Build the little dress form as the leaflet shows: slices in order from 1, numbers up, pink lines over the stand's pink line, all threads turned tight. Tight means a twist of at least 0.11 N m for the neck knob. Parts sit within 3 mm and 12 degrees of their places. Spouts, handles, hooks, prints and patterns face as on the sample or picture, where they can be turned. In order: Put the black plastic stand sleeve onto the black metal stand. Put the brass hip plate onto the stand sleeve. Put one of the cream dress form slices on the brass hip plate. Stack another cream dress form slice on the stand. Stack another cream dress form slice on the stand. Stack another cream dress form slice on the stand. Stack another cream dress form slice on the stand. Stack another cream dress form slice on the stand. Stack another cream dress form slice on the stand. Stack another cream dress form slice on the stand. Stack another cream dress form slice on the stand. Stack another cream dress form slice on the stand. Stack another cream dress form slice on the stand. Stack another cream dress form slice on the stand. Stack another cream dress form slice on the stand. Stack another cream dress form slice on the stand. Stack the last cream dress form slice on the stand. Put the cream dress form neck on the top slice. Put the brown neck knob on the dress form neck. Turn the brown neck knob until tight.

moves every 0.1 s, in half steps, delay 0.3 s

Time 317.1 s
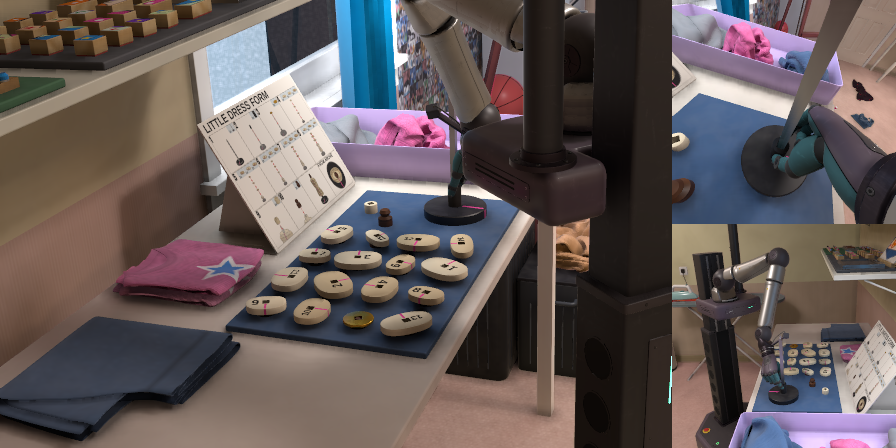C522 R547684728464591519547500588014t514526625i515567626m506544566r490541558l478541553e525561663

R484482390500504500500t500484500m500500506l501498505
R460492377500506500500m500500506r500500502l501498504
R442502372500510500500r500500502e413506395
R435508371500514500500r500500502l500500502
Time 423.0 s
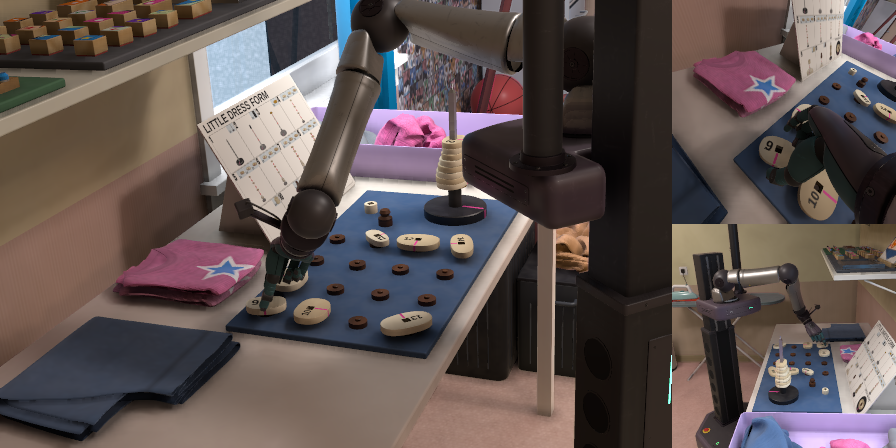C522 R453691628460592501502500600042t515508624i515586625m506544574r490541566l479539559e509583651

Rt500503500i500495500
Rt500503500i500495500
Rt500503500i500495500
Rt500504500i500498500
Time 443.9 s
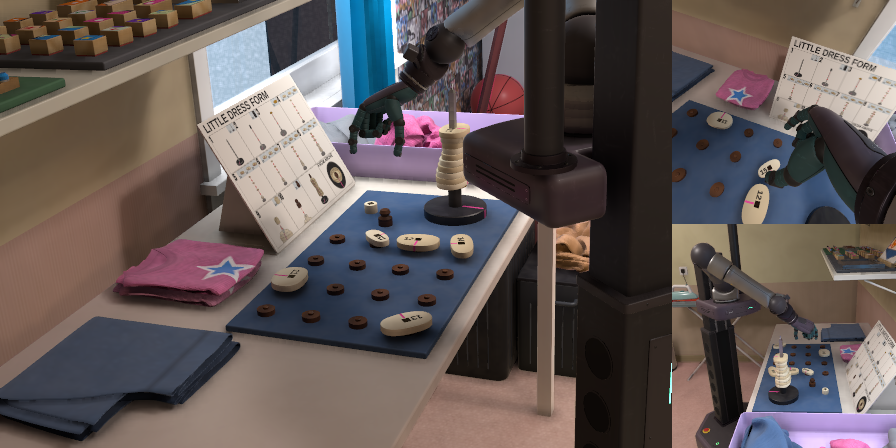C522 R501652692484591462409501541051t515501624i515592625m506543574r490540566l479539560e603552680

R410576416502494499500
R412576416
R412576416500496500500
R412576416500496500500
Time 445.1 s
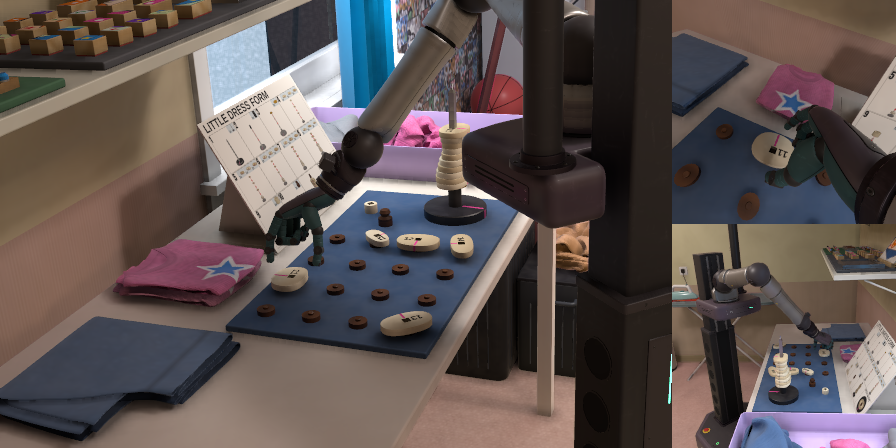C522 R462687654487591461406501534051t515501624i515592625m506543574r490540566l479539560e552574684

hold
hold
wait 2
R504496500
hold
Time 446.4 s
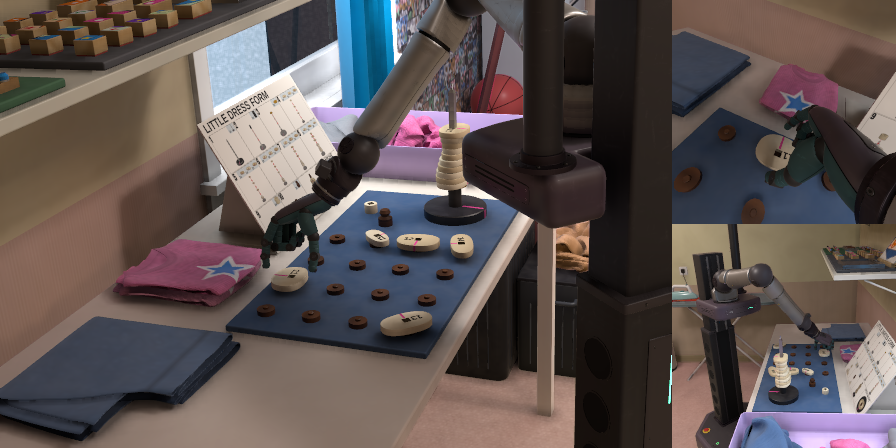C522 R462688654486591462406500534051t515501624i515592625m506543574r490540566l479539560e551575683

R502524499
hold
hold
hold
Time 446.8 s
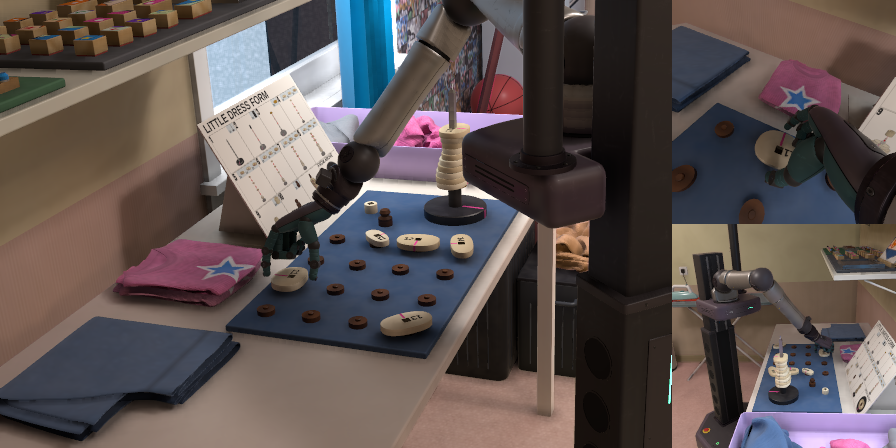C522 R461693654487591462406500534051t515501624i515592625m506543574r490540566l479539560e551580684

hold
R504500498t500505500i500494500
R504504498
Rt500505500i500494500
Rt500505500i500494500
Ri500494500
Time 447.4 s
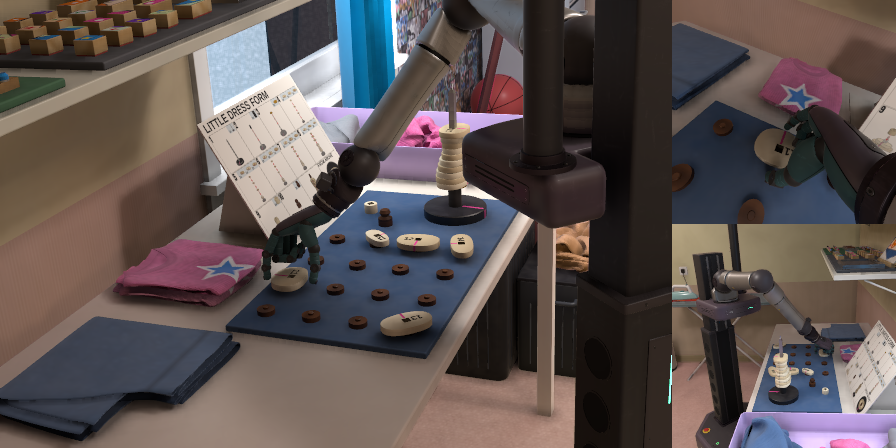C522 R461694654486591462406500534047t515504624i515588625m506543574r490540566l479539560e551581684

Rt500504500i500495500
Rt500504500i500501500
Rt500503500i500496500
Rt500505500i500492500m500500497r500500497l501500498
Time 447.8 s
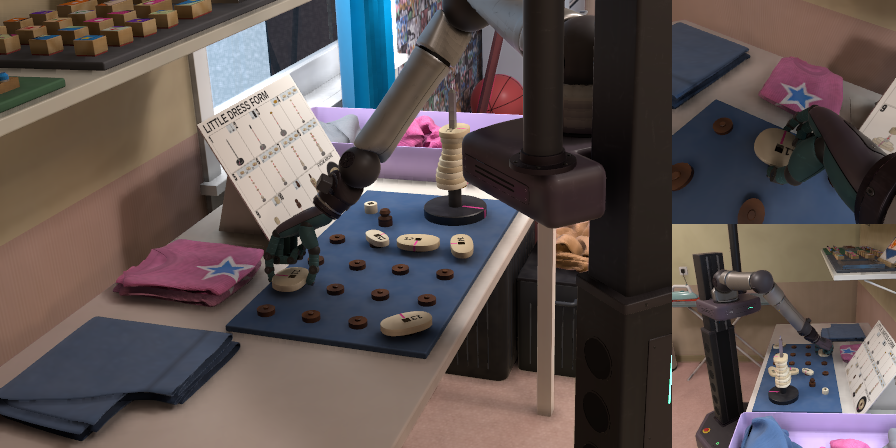C522 R462694654486591462406500534039t515509624i515583625m506543574r490540566l479539560e551581684

Rl501500497
Rt501506500m500500497r500500497
Rm500500497r500500497l500500497
R504486498500502500500t500506500m500500497r500500497
R504464498500508500500m500500497l500501498
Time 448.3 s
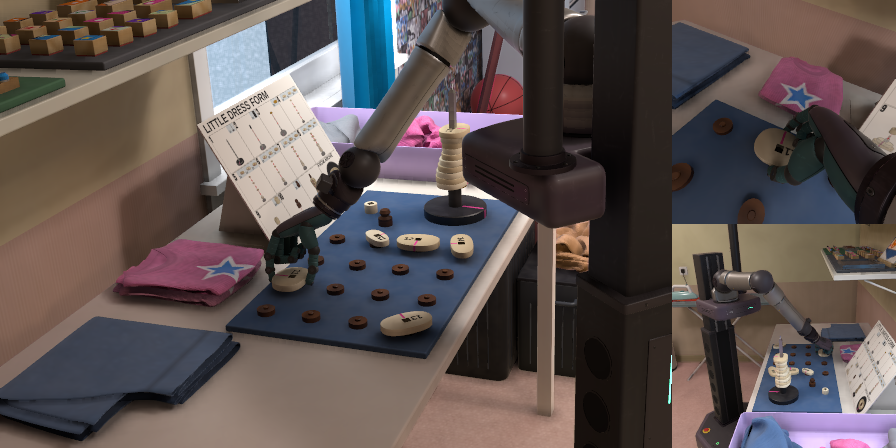C522 R461694654486591462406500534038t515510624i515582625m506544571r490540563l479539557e551581684

R507442501500518500500
R516428506500530500500m500501498r500501498l500501499
R527426511500542500500
R540428519500548500500
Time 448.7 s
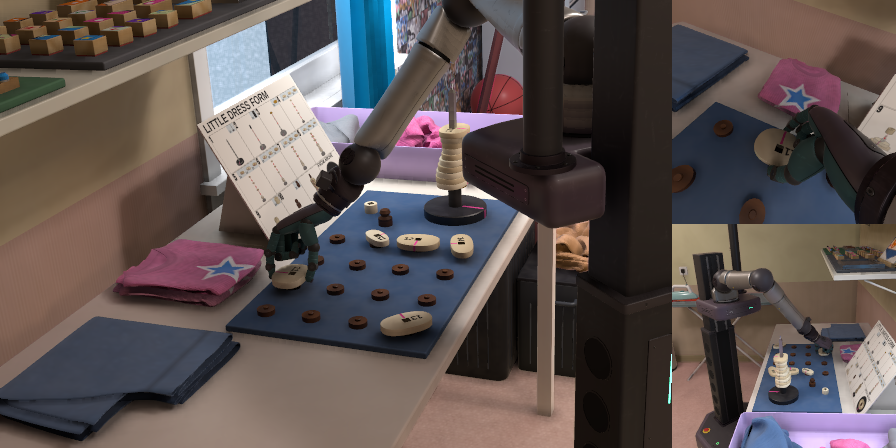C522 R462690654485591462407500538038t515510625i515582626m506544567r490540560l479540554e550576684

R549434524500552500500m500500499r499501499l500501499
R556440529500552500500
R561446531500552500500
R565452534500552500500
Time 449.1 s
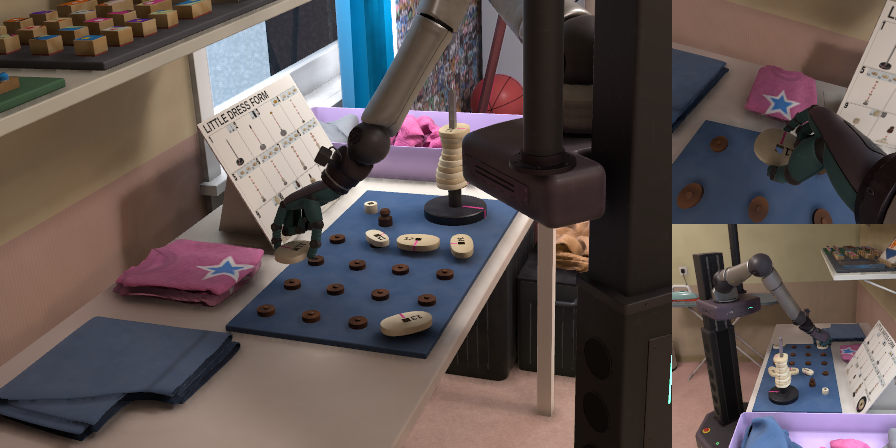C522 R466679657476591467419500559038t515510625i515582626m506545566r490541558l478540553e550561679

R566456533500552500500
R567458535500552500500
R566458533502552499500
R567460535502552499500
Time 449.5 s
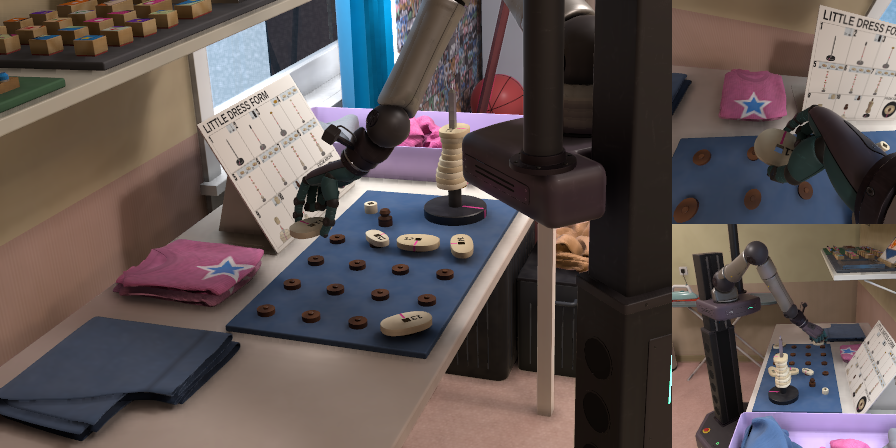C522 R475671663468591475439500580038t515510625i515582626m507544565r490542558l478541553e553550676

R566460533502552499500e518456476
R565460536500552500500
R565460534500552500500
R567460535500552500500
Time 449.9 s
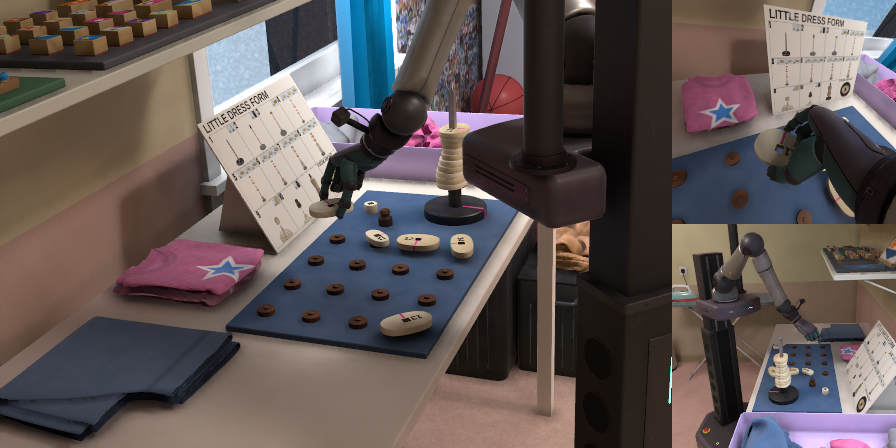C522 R485664669462591486465500594038t515510625i515582626m507544565r490542558l478541553e556542672

R566460533500552500500
R565460534500552500500
R565460534499552498500
R563460535499552498500
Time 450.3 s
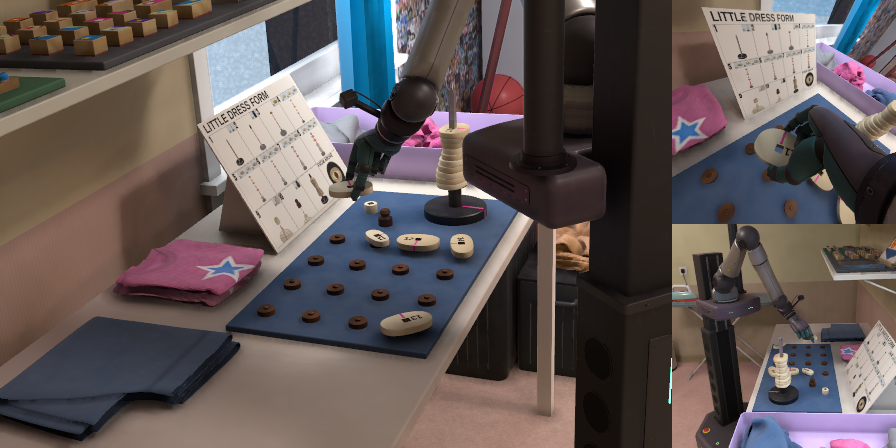C522 R495658675459591497493500600038t515510625i515582626m507544565r490542558l478541553e559535668

R565460534500552500500
R565460534500552500500
R565460534502552499500
R563460535502552499500
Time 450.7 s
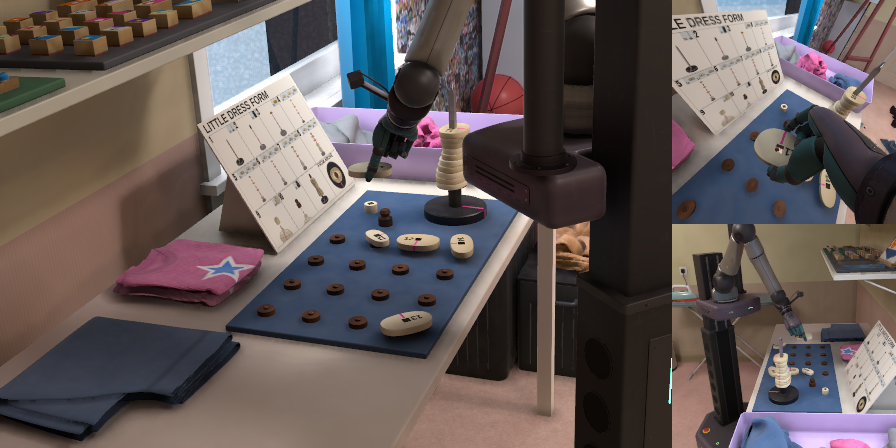C522 R505652682460591508522501598038t515510625i515582626m507544565r490542558l478541553e562529662

R563460535500554500500
R563460535500554500500e522476476
R563460535499552498500e524478480
R561460535499552498500t499506500i502493500e524482480
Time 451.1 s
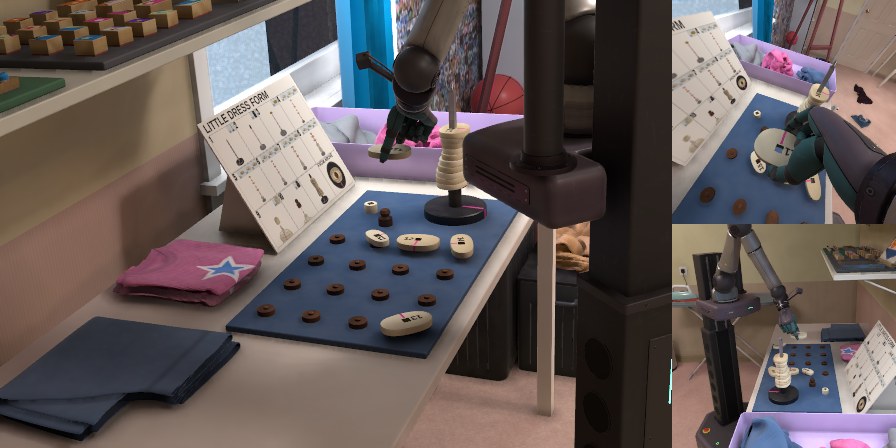C522 R515646688464591520549500587038t515510625i515582626m507544565r490542558l478541553e564523657

R563460535500552500500e522482481
R561460535500552500500
R561460535500552500500
R561460535500552500500
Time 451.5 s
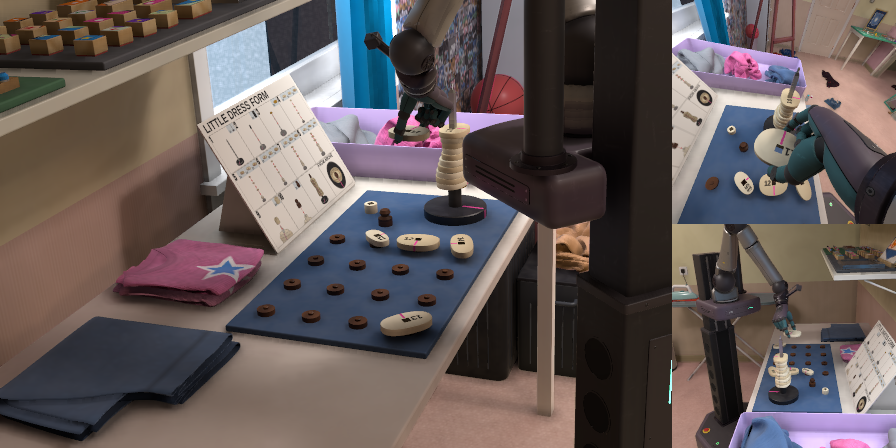C522 R525640695472591529572500569039t514509625i516581626m507544565r490542558l478541553e568520654

R561460535500552500500
R561460535500552500500
R561458535500552500500t501507499i499494499
R562460537500554500500
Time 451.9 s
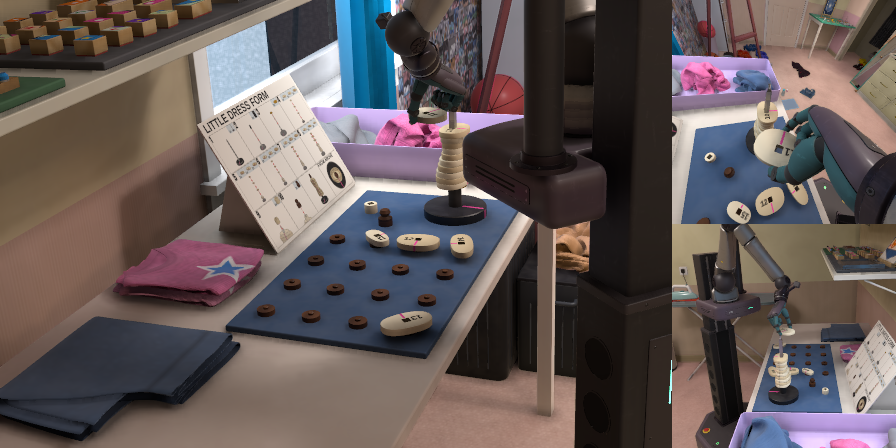C522 R534633701481591536589500546039t514509625i516581626m507544565r490542558l478541553e572518651

R562460537500552500500
R560460538500552500500
R557460542499552498500t502506501
R554460545499552498500
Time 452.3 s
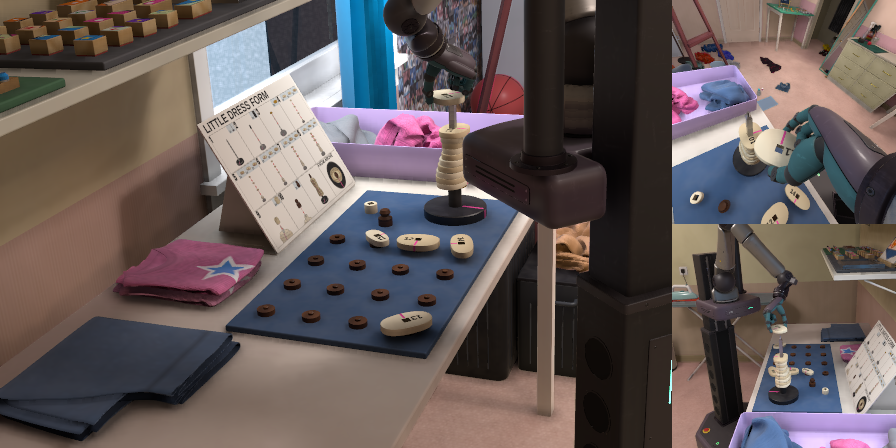C522 R544627707492591540598500518038t514510624i515582625m507544565r490542558l478541553e574517651

R540466552500552500500
R519474560502552499500
R492486563502552499500t500507499
R465498563502552499500
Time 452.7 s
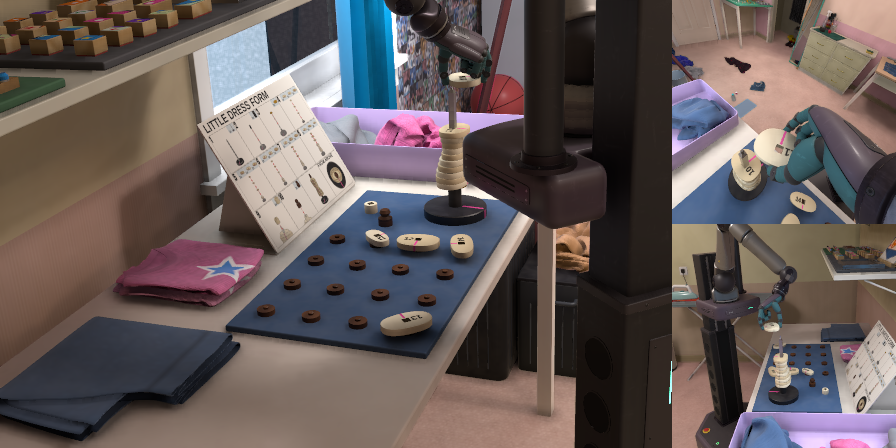C522 R553621715504592540599500490039t516509625i515581625m507544565r490542558l478541553e576518653

R456514552500548500500
R463528533500538500500
R477532517500524500500
R490522507
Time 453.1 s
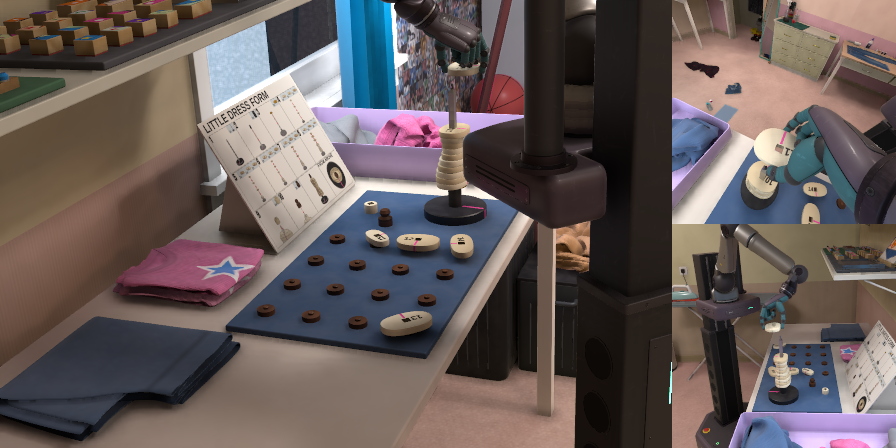C522 R550620725516591537592500462038t516510624i515581625m507544565r490542558l478541553e570528663

hold
hold
R502500499
hold
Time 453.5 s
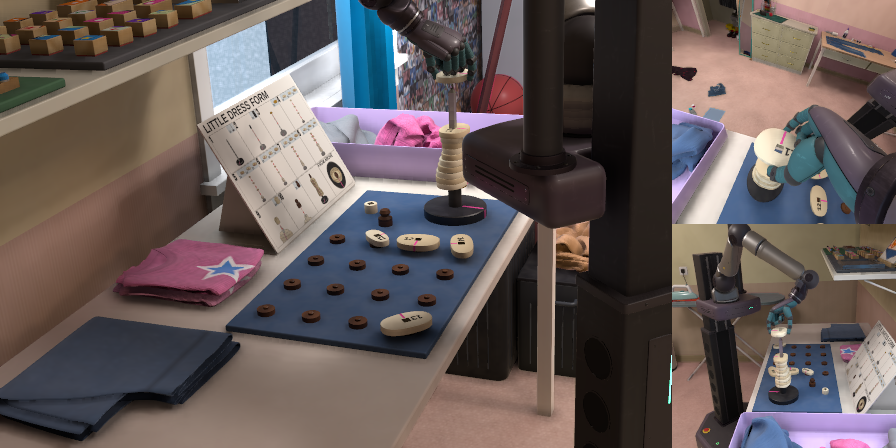C522 R547624727520591535588499452038t515510624i515581625m507544565r490542558l478541553e566534668

hold
Rt499506500
R503504496
R503516496500498500500
R505528496
R503536496
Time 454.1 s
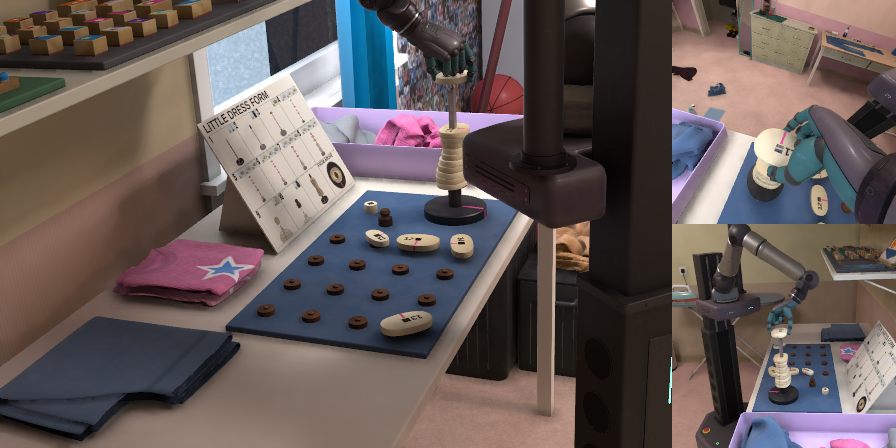C522 R547624727520591535588500452039t515509624i515581625m507544565r490542558l478541553e566534668

R503544496
R503556496
R504572498
R504592498
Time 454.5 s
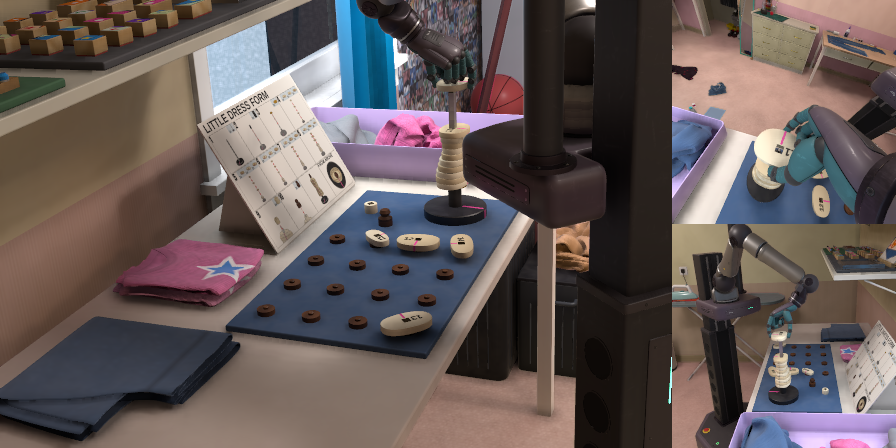C522 R547629727520591536588499453039t514509624i515581625m507544565r490542558l478541553e565536670

R502592499
R502576499
R501550497
hold
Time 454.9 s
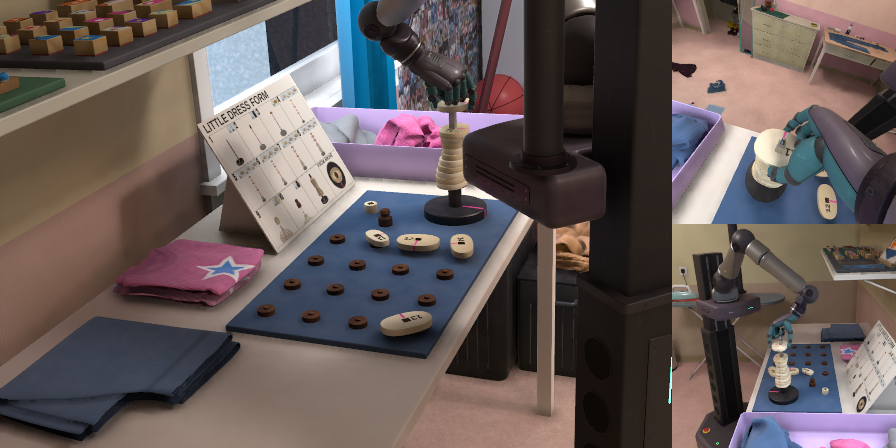C522 R547643727520591535588499453039t514509624i515581625m507544565r490542558l478541553e563543674

hold
hold
hold
Rt501505500i501495500
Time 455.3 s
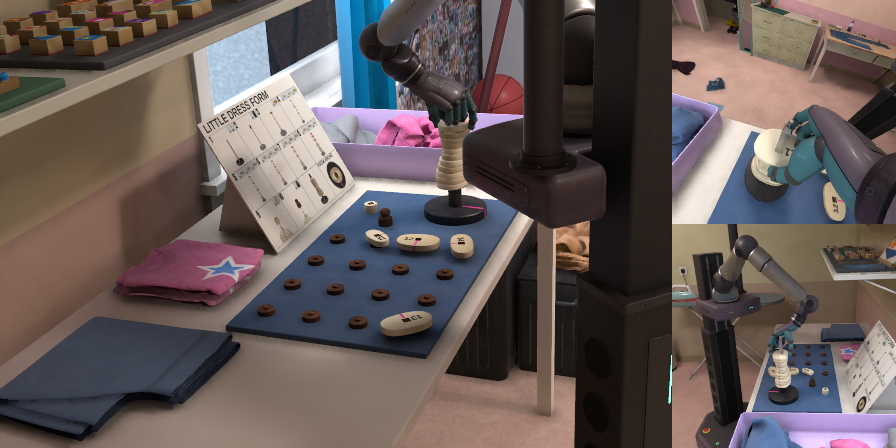C522 R547649727519591536588499453039t514509624i515581625m507544565r490542558l478541553e562546676

R500496496500498500500t500502500i500498500
R492488479500496500500t500499500i500501500
R481480460500490500500t500497500i500503500
R474478446501478502500t500495500i500505500
R472480440501464502500t500491500i500511500m500499504r500500502l501499502
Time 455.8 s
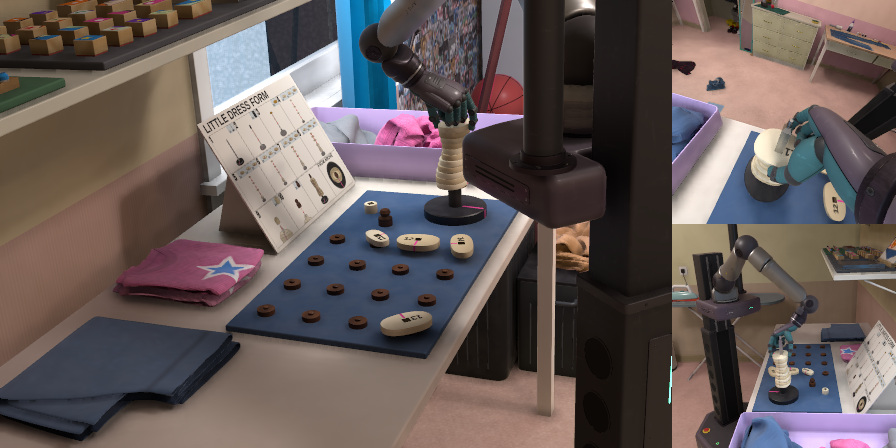C522 R547649726519591536589499454040t515508624i515582625m507544565r490542558l478541553e562546676

R472492440500454500500t500494500i500509500m500500506l500499504
R474504439500450500500i500505500m500500506r500499506l500500503
R473518442500448500500m500500504l500500503
R474526446500448500500m500500503r500499504
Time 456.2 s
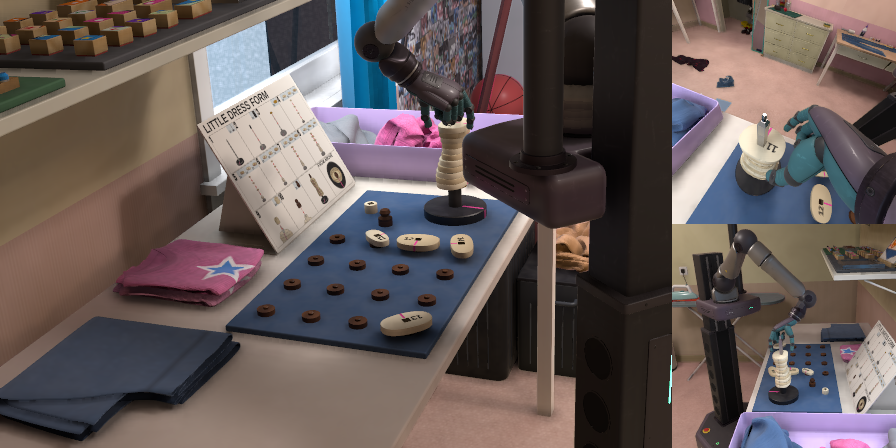C522 R542646718513591539595500469052t514501624i515592625m507544569r490541560l478540555e562539671

R476534449500446500500
R480540452500448500500r500500502l501500501
R481546456500448500500
R483550459498448501500l500499501
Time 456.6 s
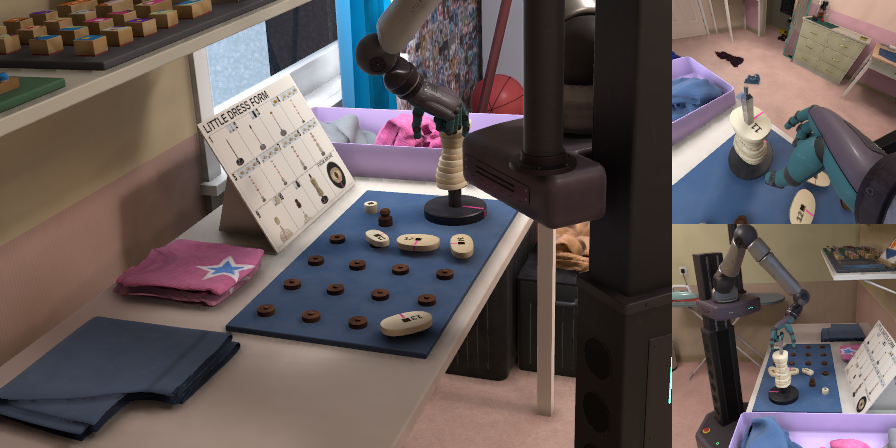C522 R537649709501591541600500497053t514500624i515593625m506544574r490540565l478540558e560535667

R482554462498448501500l500499501
R485554463498446501500
R486556465500446500500
R486554467500448500500e480528514
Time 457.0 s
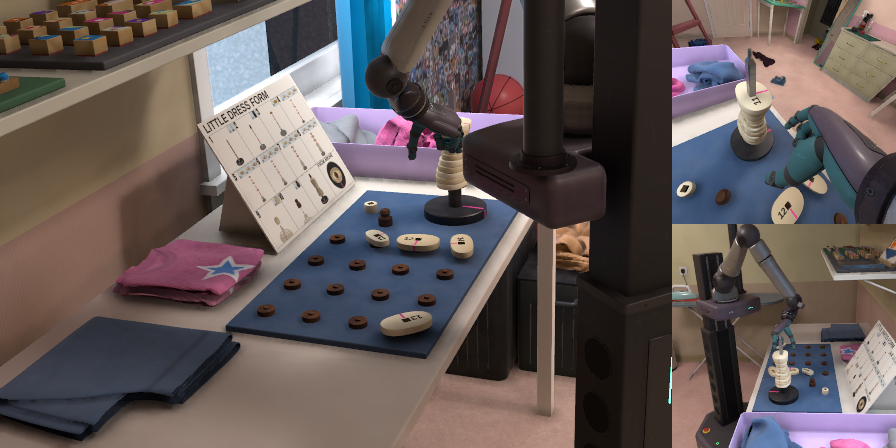C522 R534657702490591539597500526053t514500624i515593625m506544574r490540566l478539559e557536667

R485556467500448500500
R485556467501448502500
R485556467501448502500
R485554467500448500500
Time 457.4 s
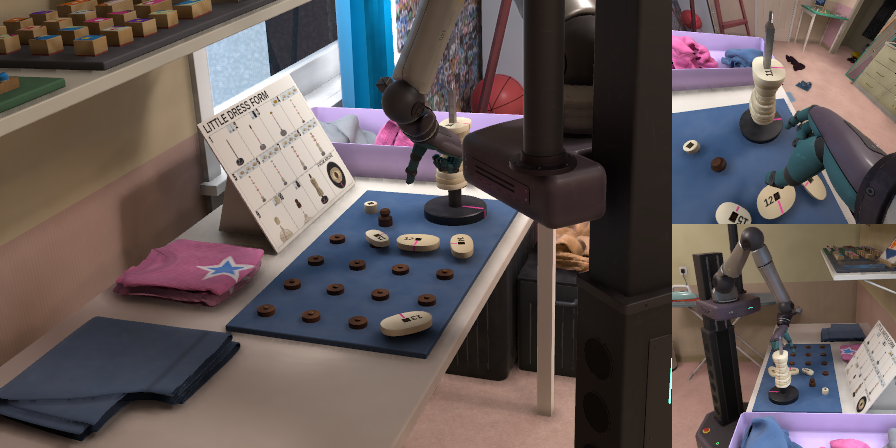C522 R531666697479592535585499553053t514500624i515593625m506544574r490540566l478539559e553540669

R483554468498446501500
R485556467498446501500
R486556469501448502500
R486554469500448500500
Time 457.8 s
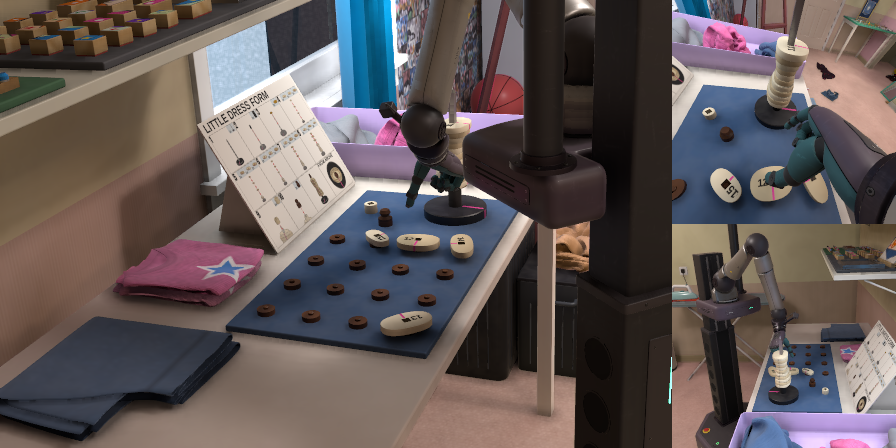C522 R527675692470592527566500575053t514500624i515593625m506544574r490540566l478539559e549547672

R485546474500454500500
R487538477500462500500
R493524486
R498512492501488502500
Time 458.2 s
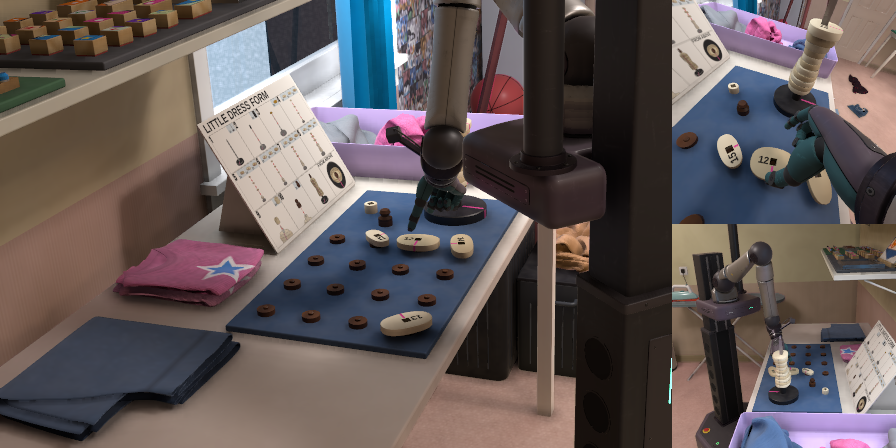C522 R525684687464592517542500591053t514500624i515593625m506544574r490540566l478539559e547555675

hold
hold
hold
hold
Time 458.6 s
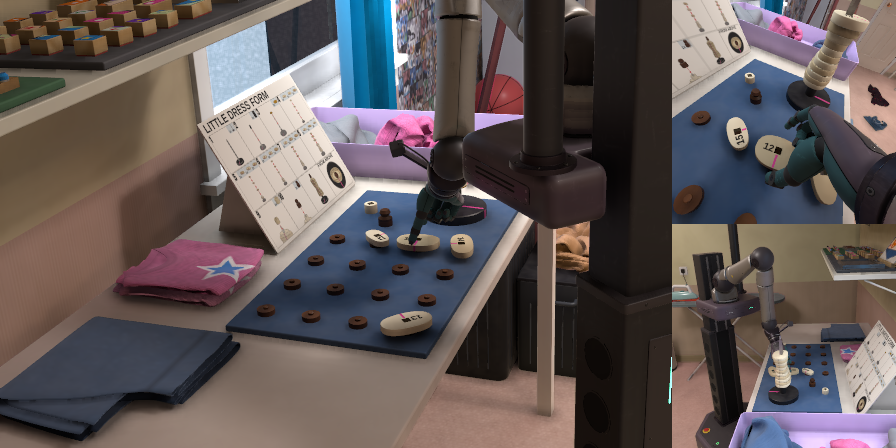C522 R523687685462591513533500595053t514500624i515593625m506544574r490540566l478539559e546559677

R500518500t500505500i500495500
R499534498
R499540498t500505500i500495500
R501532497t500505500i500495500
R502518499i500495500
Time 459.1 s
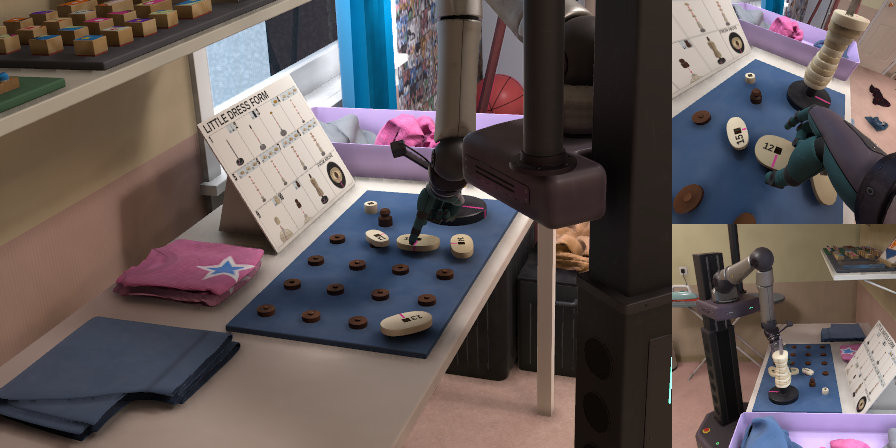C522 R523689685462591513533500595049t515503624i515590625m506544574r490540566l478539559e546561677

Rt500504500i500495500
Rt500504500i500495500
Rt500504500i500495500
Rt500504500i500495500
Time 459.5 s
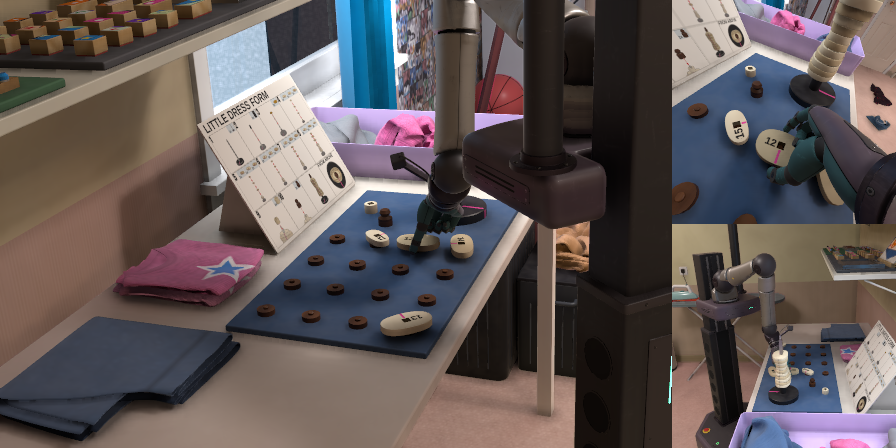C522 R523694685462591513533500595041t515508624i515584625m506544574r490540566l478539559e545566679

Rt501502500i501497500r500500499
Rt501506500i501494500m500500497r500500497l501500498
hold
Rt500507499i500493499m500500497r500500497l501500497
Rm500500497r500500497
R502486499500498500500m500500497r500500497l500500498
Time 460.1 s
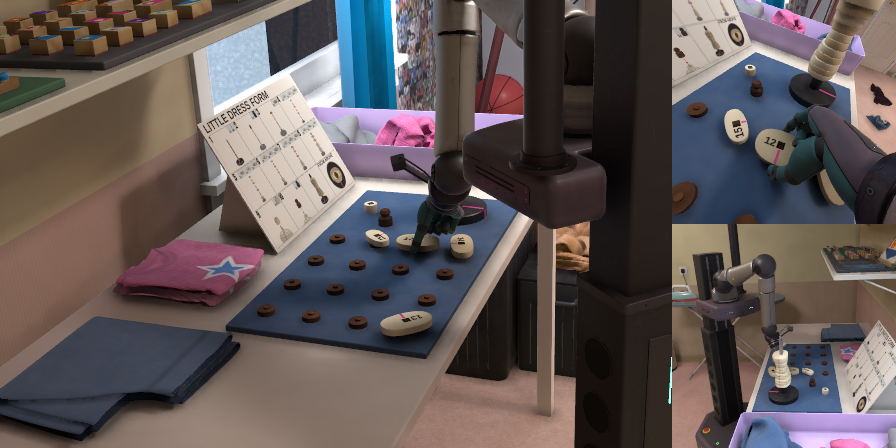C522 R523694685462591513533500595036t515511625i515580626m507544572r490540564l479539558e545566679

R504460500500494500500t500507500m500500497r500500497l500500498
R509430505500484500500
R517406512500470500500m500500497r500501498l500501498
R524394524500458500500
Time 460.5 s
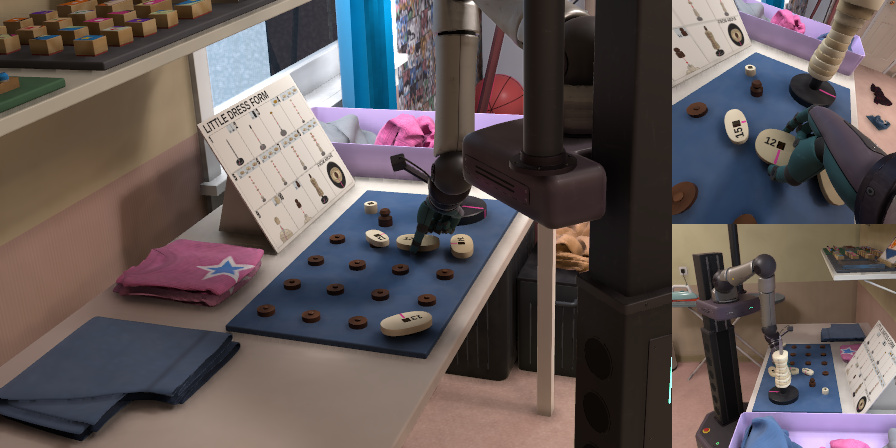C522 R523693685462591513532500595036t515511624i515580625m507544568r490540561l479539555e545564678

R534390530500450500500
R544392537500448500500r500501499
R550394541498446501500
R554398545500448500500
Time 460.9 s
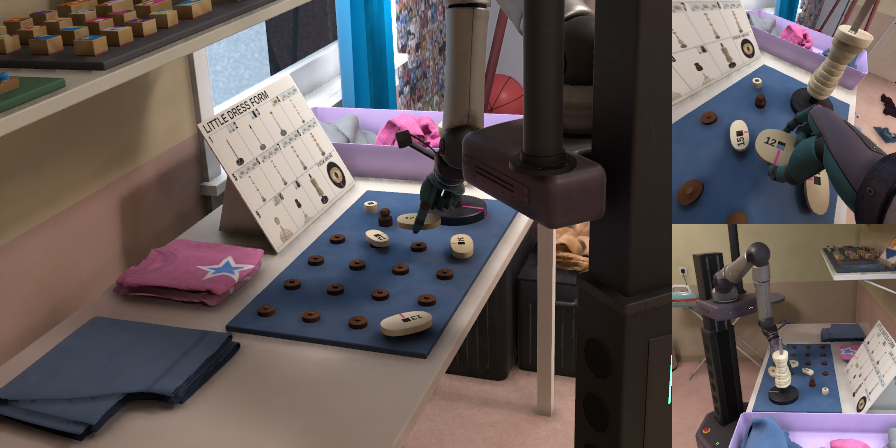C522 R525679687460591507516500599036t515511624i515580625m507544565r490541559l478540553e556546674

R555400547500446500500
R554408545500450500500
R550420541500456500500
R545430534500462500500
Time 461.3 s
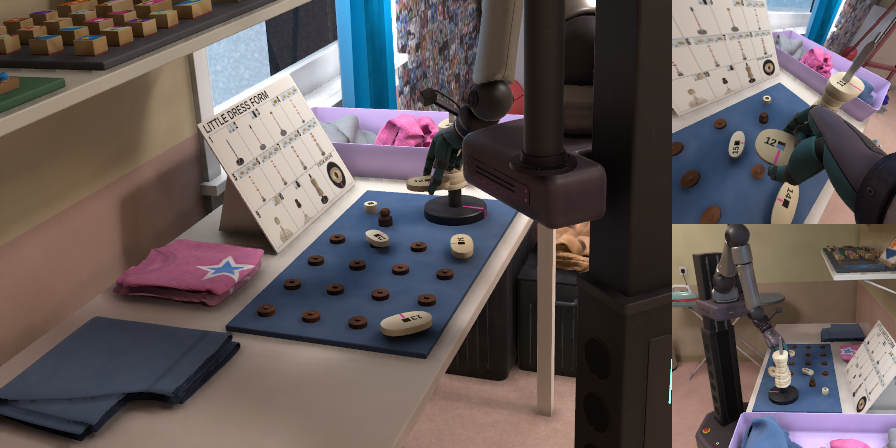C522 R532662694459591495488500599036t515511624i515580625m507544565r490541558l478540553e578529666

R538442529500466500500
R532450525500472500500
R530456526502476499500e748640463
R531454532504482500500e729668461
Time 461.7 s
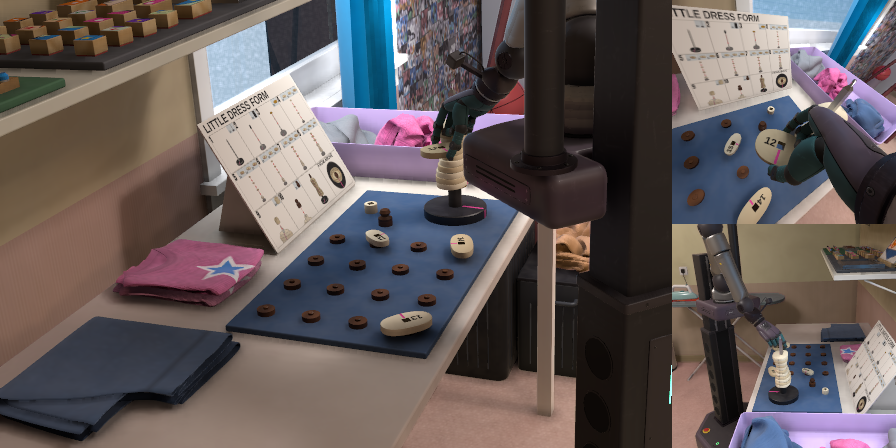C522 R539650699462591484464501593036t515511624i515580625m507544565r490541558l478540553e605525658

R531450532504482500500
R528448527503480501500
R530436530503470501500
R537422540501460502500
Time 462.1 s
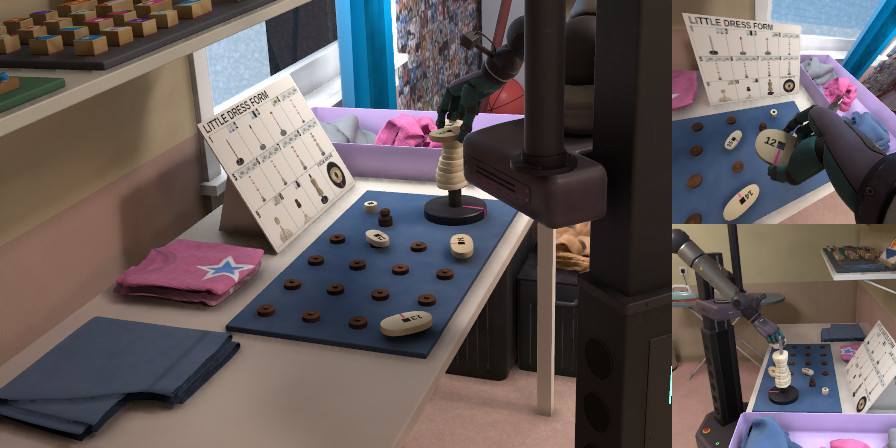C522 R543643703465591479452501588036t515511624i515580625m507544565r490541558l478540553e640547653

R540410552501452502500
R536412563499448503500
R512430576498446501500e469574570
R487456586498448501500
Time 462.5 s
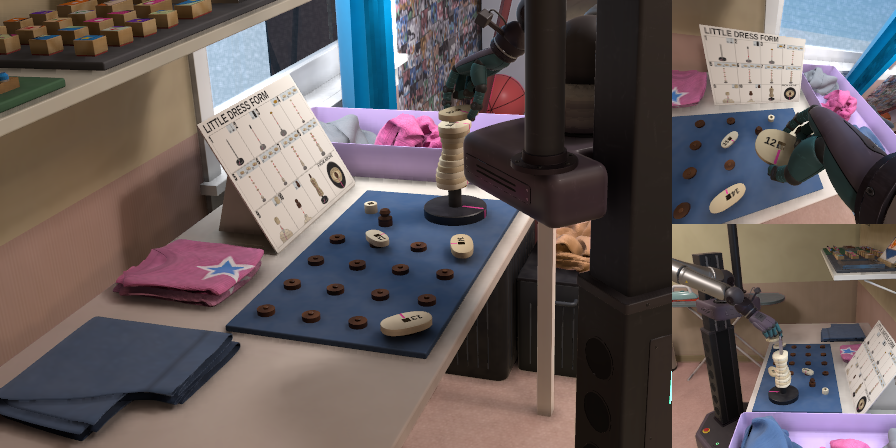C522 R549633710469592475438500579036t515511624i515580625m507544565r490541558l478540553e652567650

R469486581500456500500
R466506565500468500500
R476510538500480500500
hold
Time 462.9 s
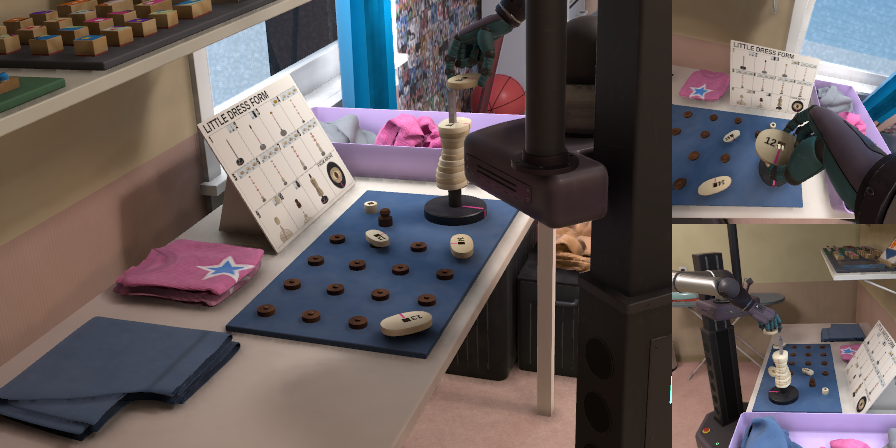C522 R551623722476591467419500558036t515511624i515580625m507544565r490541558l478540553e645577662

R495502504
R499500498502500499500
R499500498
hold
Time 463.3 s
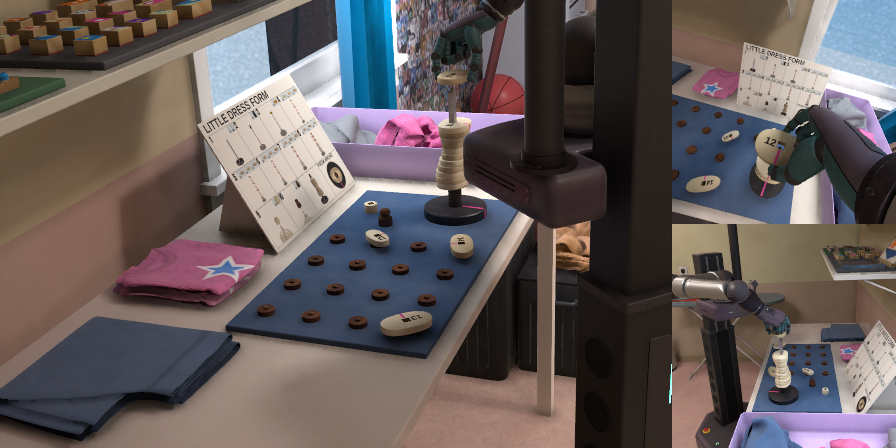C522 R547624728480591464412500548036t515511624i515580625m507544565r490541558l478540553e639580669

hold
R497510499
R496520500
R496530500
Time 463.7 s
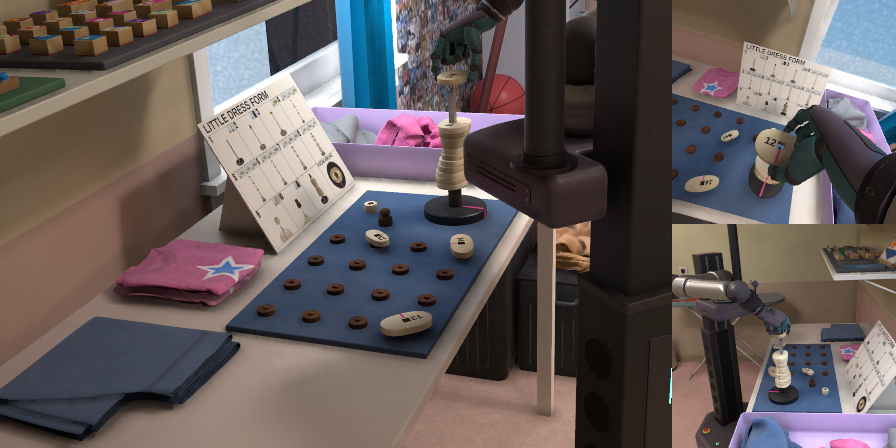C522 R547624729481591464412500548036t515511624i515580625m507544565r490541558l478540553e639580668

R497534499e498526505
R499542498
R499550498
R499568498
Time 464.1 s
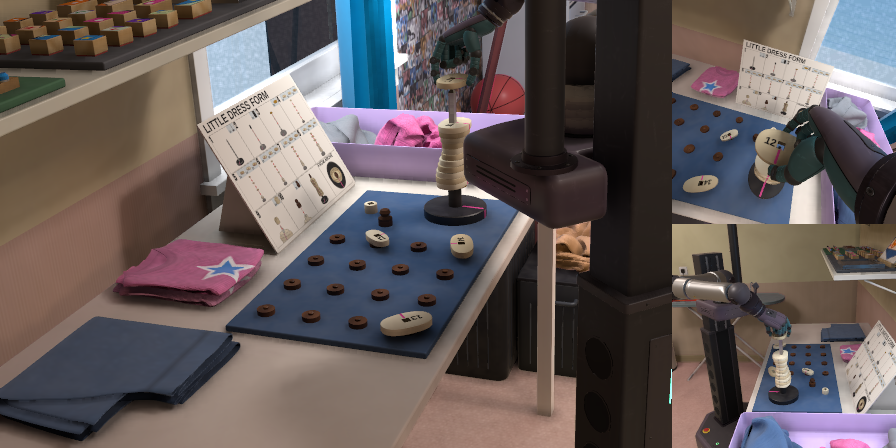C522 R546628729481591464412500548036t515511624i515580625m507544565r490541558l478540553e639582669

R499580498
R499574498
R501556497
R500532496
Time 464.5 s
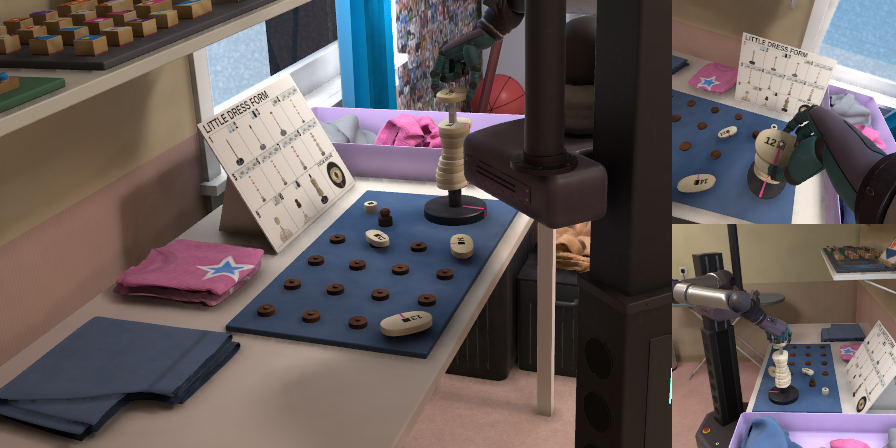C522 R546636729481591464413500548036t515511624i515580625m507544565r490541558l478540553e639587669

hold
hold
R499500498
hold
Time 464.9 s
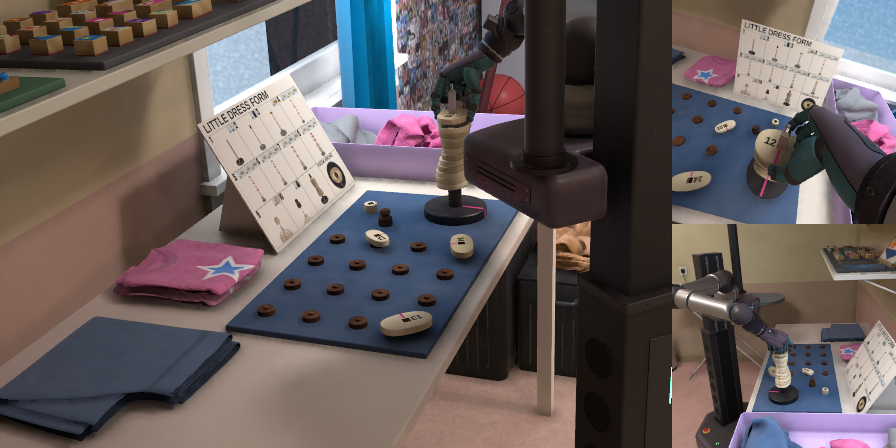C522 R546645729480591464413500548036t515511624i515580625m507544565r490541558l478540553e639590670

hold
hold
hold
R498498496
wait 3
Rt500505500i501495500
R499494498500498500500t500502500i500498500e498508501
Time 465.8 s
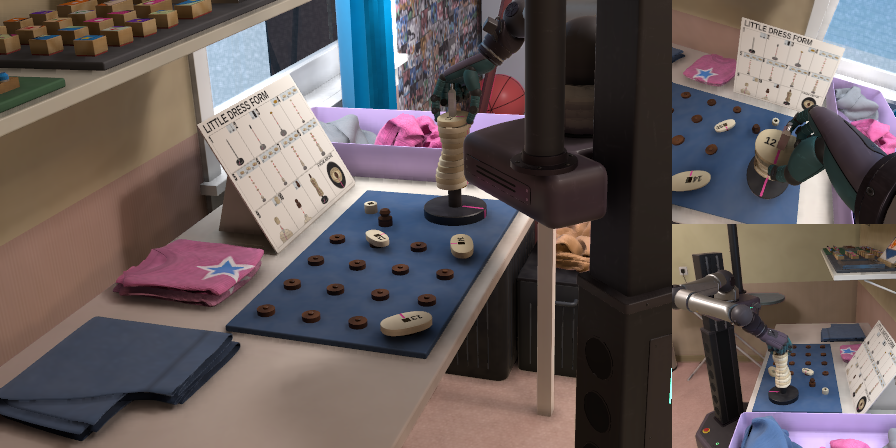C522 R546646729481591464413500548036t515511624i515580625m507544565r490541558l478540553e639590670

R500472500500496500500t500499500i500501500
R502446504500492500500t500497500i500503500
R502418504500480500500t500495500i500505500
R500400500500466500500t500491500i500510500m500499504r500499503l500499502
R491404476500456500500t500495500i500508500m500500506r500498503l500499504e469472523
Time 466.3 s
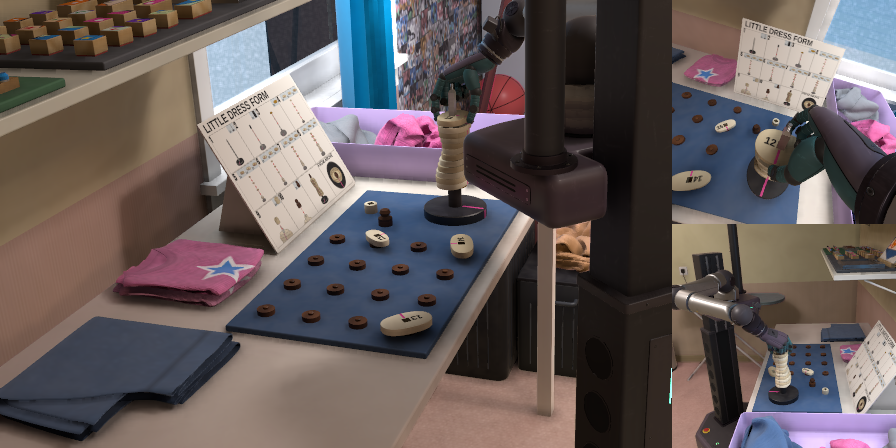C522 R546644729481591464412500547038t515510624i515581625m507544565r490541558l478540553e639590670

R482422449500452500500m500500506r500498503
R473460420500450500500m500500505r500499503l500500503
R470496404500450500500l501500502
R466526395498448501500r500500502l501500502
